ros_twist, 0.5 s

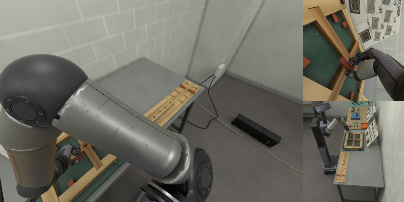R 430 -31 69, -12 -32 -94, 94 -34 -1, 16, tips 12 26 105, 19 53 106, 5 54 105, -9 35 47. Base. Head -56 48. Camera 94 -66 589, 37 -56 -74, -83 -56 0

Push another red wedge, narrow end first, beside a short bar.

twist: {linear: {x: 0.004, y: 0.102, z: -0.054}, angular: {x: -0.07, y: 0.01, z: 0.38}}
gripper: {position: 0.001}
thumb: {thumb_x: 0.000, thumb_y: 0.000, thumb_z: 0.000}
index: {index_x: 0.000, index_y: 0.000, index_z: 0.000}
middle: {middle_x: 0.000, middle_y: 0.000, middle_z: 0.000}
ring: {ring_x: 0.000, ring_y: 0.000, ring_z: 0.000}
cmd_vel: {linear: {x: 0.000, y: 0.000}, angular: {z: 0.000}}
head: {pan: 0.00, tilt: 0.00}
